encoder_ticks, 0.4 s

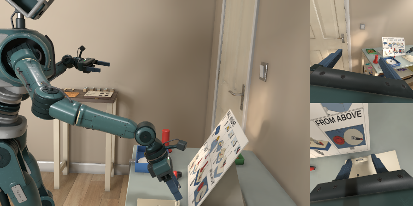R joints 31 68 -38 60 -103 46 1, 504 -640 879, 49 -13 -86, -30 -95 -2, 58. L joints -16 36 35 132 -88 49 -43, 421 307 1146, 83 -55 -7, -55 -81 -17, 110. Torso joints 459. Base. Camera 118 -1557 1363, 30 93 -21, 95 -30 5
2401,2826,1612,2728,878,2568,2061,58,1865,2453,2447,3548,1046,2610,1561,110,459,0,0,2048

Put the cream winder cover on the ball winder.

2405,2753,1602,2628,874,2519,2000,58,1864,2452,2447,3548,1046,2610,1560,110,459,0,0,2048
